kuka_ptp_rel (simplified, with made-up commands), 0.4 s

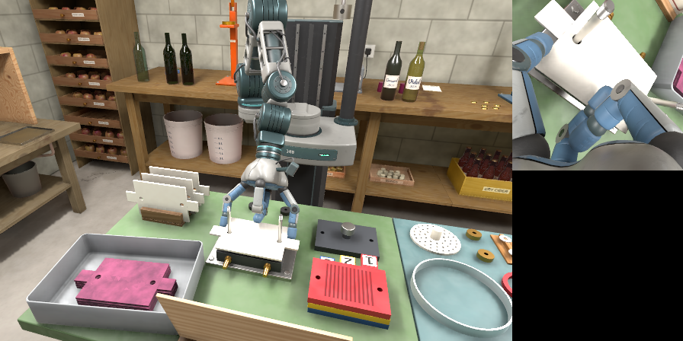R joints 87 -111 32 115 15 -2 111, 560 -42 53, 61 -1 -79, -2 -100 0, 137, tips 0 -78 158, -23 0 97, 0 78 157, 14 0 130. Torso joints 545. Base. Camera 1117 77 510, -86 -19 -48, -22 98 1

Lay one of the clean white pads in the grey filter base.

PTP_REL {A1 -0.17, A2 0.11, A3 0.72, A4 0.00, A5 0.03, A6 -0.67, A7 0.24}
GRIP(122.6)
SET_thumb({thumb_x 0.0, thumb_y -6.3, thumb_z 0.3})
SET_middle({middle_x 0.0, middle_y 7.0, middle_z 0.6})
